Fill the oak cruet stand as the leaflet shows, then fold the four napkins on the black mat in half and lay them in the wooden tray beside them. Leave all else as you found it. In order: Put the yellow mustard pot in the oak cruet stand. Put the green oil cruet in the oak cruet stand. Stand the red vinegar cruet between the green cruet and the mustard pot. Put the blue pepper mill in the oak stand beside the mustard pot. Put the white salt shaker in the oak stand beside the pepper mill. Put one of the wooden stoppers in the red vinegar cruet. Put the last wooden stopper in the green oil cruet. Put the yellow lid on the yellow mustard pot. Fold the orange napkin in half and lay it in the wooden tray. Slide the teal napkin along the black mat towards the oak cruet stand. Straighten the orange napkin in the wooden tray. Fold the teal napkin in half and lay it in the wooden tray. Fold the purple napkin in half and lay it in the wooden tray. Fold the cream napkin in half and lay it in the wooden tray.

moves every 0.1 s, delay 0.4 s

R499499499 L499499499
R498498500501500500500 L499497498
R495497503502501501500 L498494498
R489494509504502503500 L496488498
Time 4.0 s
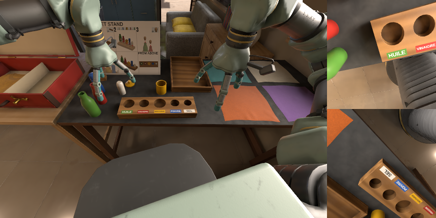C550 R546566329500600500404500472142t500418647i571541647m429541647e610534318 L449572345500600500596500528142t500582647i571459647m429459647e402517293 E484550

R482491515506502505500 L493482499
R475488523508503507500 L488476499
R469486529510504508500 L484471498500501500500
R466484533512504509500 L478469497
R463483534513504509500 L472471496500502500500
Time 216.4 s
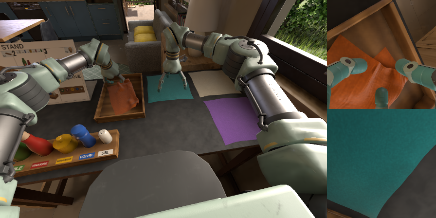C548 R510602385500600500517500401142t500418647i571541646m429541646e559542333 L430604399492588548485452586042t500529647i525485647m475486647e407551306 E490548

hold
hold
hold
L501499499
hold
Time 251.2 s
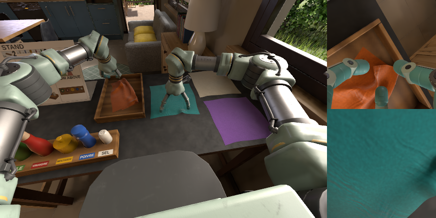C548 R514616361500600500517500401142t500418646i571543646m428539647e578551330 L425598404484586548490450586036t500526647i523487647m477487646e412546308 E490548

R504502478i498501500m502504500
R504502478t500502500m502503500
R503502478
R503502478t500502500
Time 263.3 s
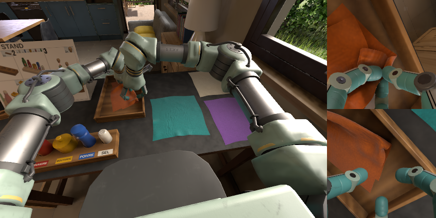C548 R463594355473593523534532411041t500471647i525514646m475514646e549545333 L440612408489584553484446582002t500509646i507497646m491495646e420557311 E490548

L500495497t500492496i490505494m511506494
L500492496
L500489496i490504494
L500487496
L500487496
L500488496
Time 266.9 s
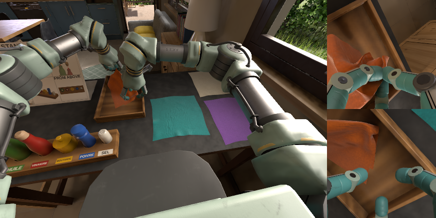C548 R463594355473593523534532411041t500471647i525514646m475514646e549545333 L435587401498587549482452586000t500508646i506499645m491495646e410541306 E490548

L503500500
L506501501501500499500
L508503501
L510504502502500499500
L512505503502500499500
L513505504502500499500
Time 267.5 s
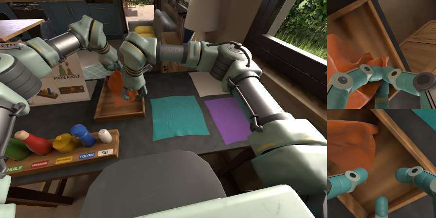C548 R463594355473593523534532411041t500471647i525514646m475514646e549545333 L435587401498587549482452586000t500508646i506499645m491495646e410541306 E490548

L513505504502500498500
L512506504502500498500
L512507504502500498500
L511508504502500499500
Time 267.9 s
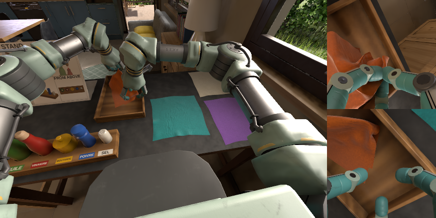C548 R463594355473593523534532411041t500471647i525514646m475514646e549545333 L438589402499586550481450585000t500508646i506499645m491495646e412543307 E490548

L510509503502500499500
L509509503502500499500
L509510503502500498500
L509510503502499498500
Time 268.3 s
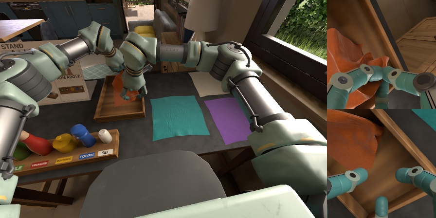C548 R463594355473593523534532411041t500471647i525514646m475514646e549545333 L442591404501585552480449584000t500508646i506499645m491495646e414545308 E490548

L509511504502500498500
L509510504
L509510504502500499500
L509511503502500499500
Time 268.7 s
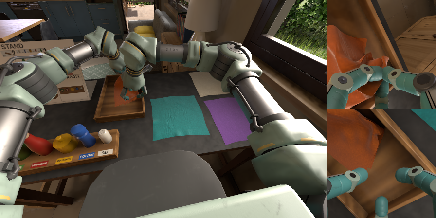C548 R463594355473593523534532411041t500471647i525514646m475514646e549545333 L445595406502584554479448583000t500508646i506499645m491495646e415548309 E490548

L507511502
L506511503501500499500
L506512503501499499500
L506513502
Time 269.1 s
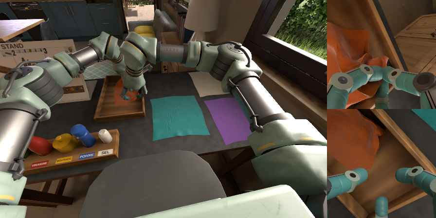C548 R464594355473593523534532411041t500471647i525514646m475514646e549545333 L447598408504583555478447582000t500508646i506499645m491495646e417551310 E490548

L506513502501500499500
L505512502501500499500
L505512502
L506511502501500500500
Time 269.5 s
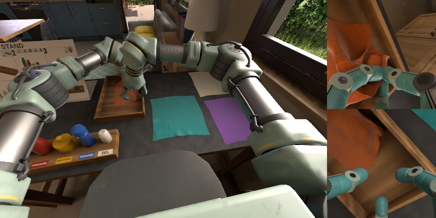C548 R463594355473593523534532411041t500471647i525514646m475514646e549545333 L449603409504583556478446581000t500508646i506499645m491495646e419554311 E490548

L505510502501500500500
L504507501
L502505500
hold
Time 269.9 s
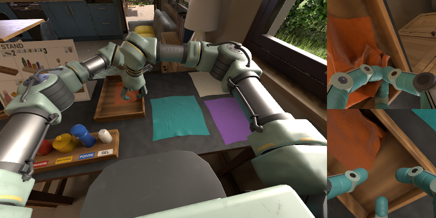C548 R463594355473593523534532411041t500471647i525514646m475514646e549545333 L451607410505582557477446581000t500508646i506499645m491495646e421557311 E490548

hold
hold
hold
R499500500502498500500t500505500i497498500m504498500
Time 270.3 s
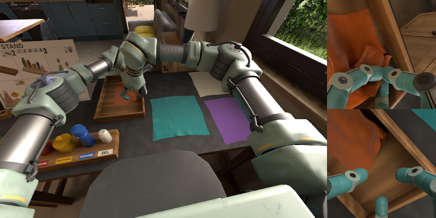C548 R463594355473593523534532411041t500471647i525514646m475514646e549545333 L452610411505582557477445580000t500508646i506499645m491495646e423559312 E490548

R497502503503496500500
R493507507505492500500t500505500i497498500m504498500
R489510511507488500500t500501500i499500500m501499500
R486513513510486500500t500504498i495497498m505497498
R485514515511484500500t500501500i498499500m501499500
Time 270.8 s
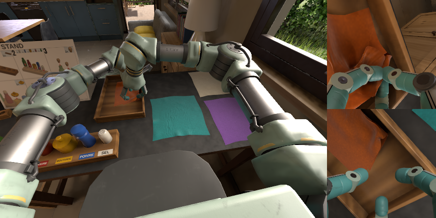C548 R463595355472593524535533412036t500475647i523513646m478513646e549545333 L452610411505582557477445580000t500508646i506499645m491495646e423559312 E490548

R485515516512484500500t500503499i498498499m503498499
R484514516512484500500t500504499i496497499m505497498
R485514515511485500500t500499501i500500501m499501501
R486514514510487499500
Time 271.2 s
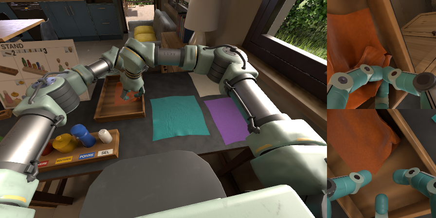C548 R459599360469591528547540422028t500478646i519511645m481511646e547548333 L452610411505582557477445580000t500508646i506499645m491495646e423559312 E490548

R488514511507491499500
R490514509505494500500
R492514506t500499500
R493513505
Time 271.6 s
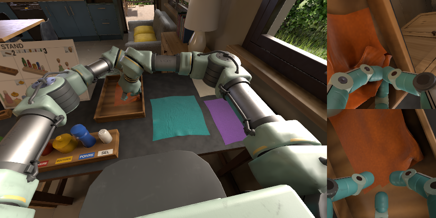C548 R454604365464587533560549436026t500479646i519511646m482511646e544552333 L452610411505582557477445580000t500508646i506499645m491495646e423559312 E490548

R495511503
R496509502
R498507500
R499505500
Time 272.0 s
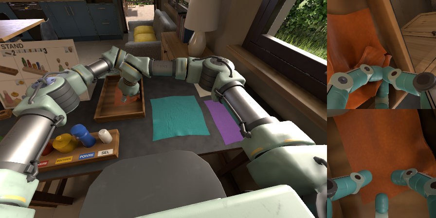C548 R451608368463586535563551442029t500477647i519511646m480512647e542555333 L452610411505582557477445580000t500508646i506499645m491495646e423559312 E490548

R500503499
R501502499
R501501497
R500501496
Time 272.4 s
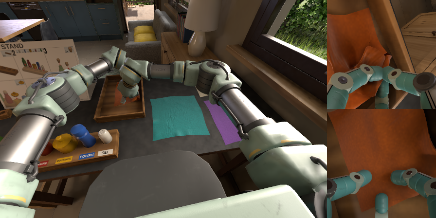C548 R449611369462586535563551442029t500477647i519511646m480512647e540557333 L452610411505582557477445580000t500508646i506499645m491495646e423559312 E490548

R499500494i501501500
R498500491
R497500489m498502501
R497500489
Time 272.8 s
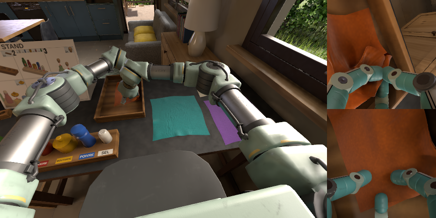C548 R449612369462586535563551442029t500477647i519511646m481510646e540558333 L452610411505582557477445580000t500508646i506499645m491495646e423559312 E490548

R497500489i500502501m497503501
R497500489
R497500488
R497500488m497504502
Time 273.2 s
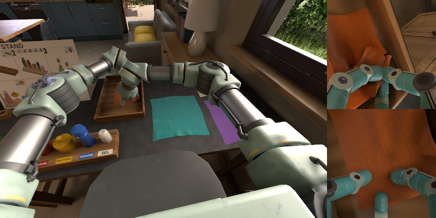C548 R448612366462586535563551442029t500477647i520511646m482510646e540558333 L452610411505582557477445580000t500508646i506499645m491495646e423559312 E490548

R497500488m497504502
R497500489i500503501
R498500491m496504502
R499500493
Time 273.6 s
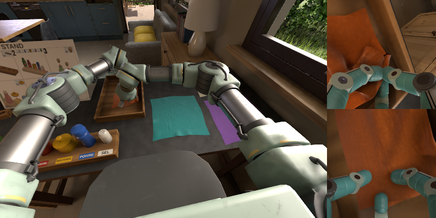C548 R447612363462586535563552442029t500477647i520511647m481510646e539558333 L452610411505582557477445580000t500508646i506499645m491495646e423559312 E490548

hold
Ri500502500
R500501497
Rm496504501
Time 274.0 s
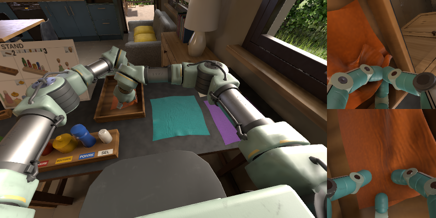C548 R447612361462586535563552442030t500477647i520511647m481511647e539557333 L452610411505582557477445580000t500508646i506499645m491495646e423559312 E490548

Ri500502500
hold
Lt500495497i493502496m509505495
Lt500503499i501497499m501500498
Rm496504502 Lt500512501i510492501m492495500
Lt500515502i513490502m489493501
Li513491502m489494501
Lt500506500i507495501
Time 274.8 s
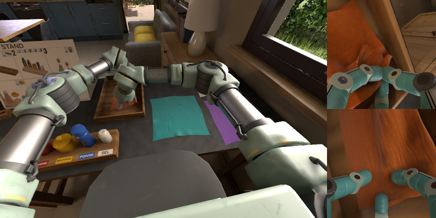C548 R446612360462586535563552442030t500477647i520512647m480511646e539557332 L452610411505582557477445580001t500508645i507498645m491495646e423559312 E490548

Li503498500m498499500
hold
hold
hold
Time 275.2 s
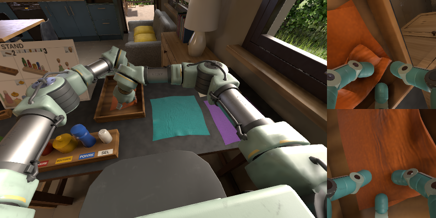C548 R446612360462586535563551442030t500477647i520512647m480511646e539557333 L452610411505582557477445580029t500523647i519489646m481489646e423559312 E490548

L501498498
hold
hold
hold
Ri501501500 L500498498
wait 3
R501498499t500492500i508505501m488509502 L500498498
R501495499t500485500i516510500m480514501 L500497498
R502489499i518510500m478515501 L500495498
R503484498m481513499 L499493497
R507478497500501499500i504501500m488509499 L499491497
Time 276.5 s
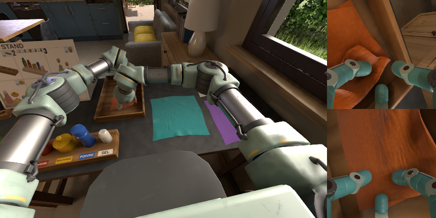C548 R446612360462586535563551442032t500476647i521513646m479512646e539557333 L452610411505582557477445580030t500523646i520488646m480489646e423559312 E490548

R512474495499502499500i498498500m500500499 L498489497
R521474491496504499500i496497500m508494500 L498487496
R530476486494506499500m510493500 L498485496
R539479481492509498500i498499500m507494500 L497485495
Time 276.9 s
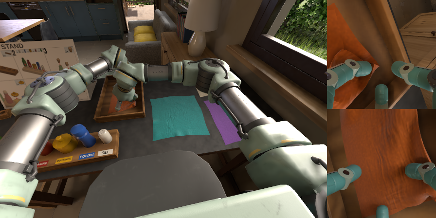C548 R447608360463586535563551441071t500462647i537522647m458526647e539554333 L452608411505582557477445580030t500523646i520488646m480489646e422558311 E490548

R546481478490511497500 L495484494499500500500
R550482475489512496500 L493485492498500500500
R552482474489513496500 L491484490497501501500
R552484474489513495500 L488484488497501501500
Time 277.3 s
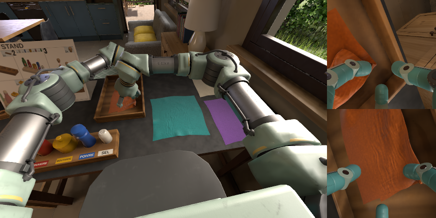C548 R456600357466588532560547435062t500462647i534519647m465521647e546548333 L451605411505582557477445580030t500523646i520488646m480489646e421555311 E490548

R552486474490513495500 L486483487496501502500
R551491473491513495500 L486484486495501502500
R549496473492513495500 L485483486495500502500
R548502473493513495500 L485483485495500501500
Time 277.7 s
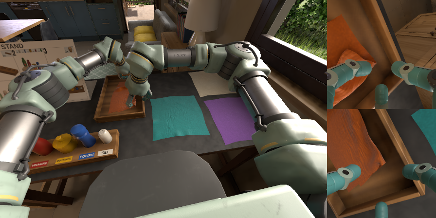C548 R472595349473593526551537422061t500462647i533519647m466519647e558543333 L448600408505583555478447582030t500523646i520488646m480489646e417552310 E490548

R546507473493512495500 L485483485495500501500
R546510472494512494500 L484483485495501501500
R545511472494512494500 L484484485495501502500
R545512473495512494500 L485485486495501502500
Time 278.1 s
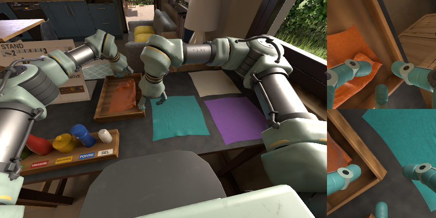C548 R488594340481596521541527413061t500462647i533519647m466519647e569540331 L443595404503586551479451585030t500523646i520488646m480489646e414548309 E490548

R544512473495512495500 L486486487495500501500
R541511475496512495500 L488487489496500501500
R537509477496511495500 L490489491497500501500
R529507482497508496500 L493492492
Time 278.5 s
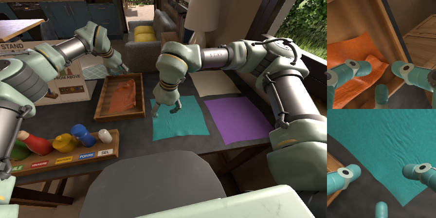C548 R503597332490598517530519407061t500462647i533519647m466519647e579541329 L438590400502589546481455587030t500523646i520488646m480489646e410543307 E490548

R520505487498506497500 L495494494498500501500
R511502492
hold
hold
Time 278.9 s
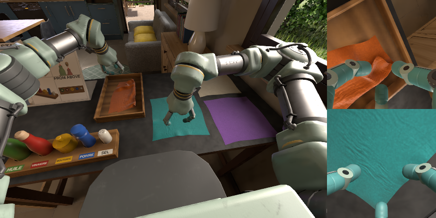C548 R516601324496599513519514403061t500462647i533519647m466519647e587543327 L434587397502591542481459589030t500523646i520488646m480489646e408540306 E490548

hold
hold
L500500495t500503500i503499500m497498500
L501501490499501500500
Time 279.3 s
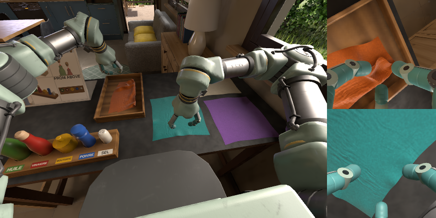C548 R518602323498599512516513402061t500462647i533519647m466519647e589543326 L434587396501591541481460590030t500523646i520488646m480489646e408539306 E490548

L501504480497501500500
L501506472495501500500
L502508463493500501500
L502510457492500501500
R500499499 L503511454491500501500
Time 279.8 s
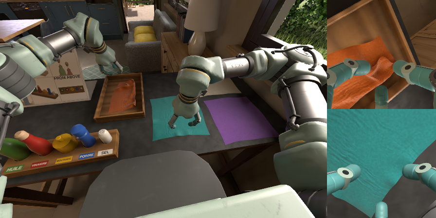C548 R518602323498599512516513402061t500462647i533519647m466519647e588543326 L434587394501592540482461590036t500526646i522487646m478487646e406539305 E490548

L503512454491501501500
L503512457491501501500
L502513460492500501500
L502515466493500501500
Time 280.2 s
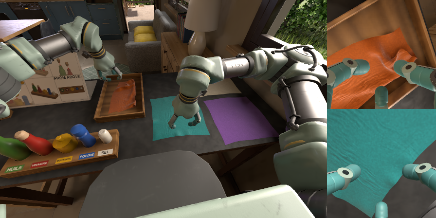C548 R518602323498599512516513402061t500462647i533519647m466519647e589543326 L435591381500594533482467593036t500526646i523487646m477487646e399539301 E490548

L502518470494500501500
L503519474495500501500
L503519476496500501500
L503518479496500501500
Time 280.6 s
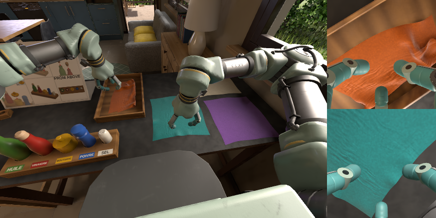C548 R518602323498599512516513402061t500462647i533519647m466519647e589543326 L435595368499597525483475595036t500526646i523487646m477487646e394539297 E490548

L502516481496500501500
L501512485
L501508489
hold
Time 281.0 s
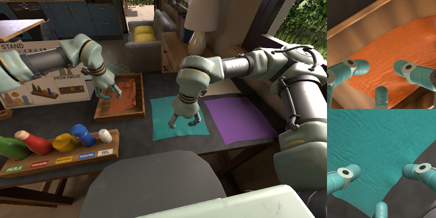C548 R518602323498599512516513402061t500462647i533519647m466519647e589543326 L436602361498598520483480597036t500526646i523487646m477487646e391542296 E490548

hold
L500500498
hold
hold
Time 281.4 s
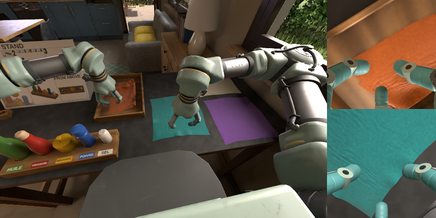C548 R518602323498599512516513402061t500462647i533519647m466519647e589543326 L437606357497598518483482597036t500526646i523487646m477487646e390543295 E490548

hold
L500500499
L500502498
L500505498500500499500
L500508497
L500510497500500498500
L500511497
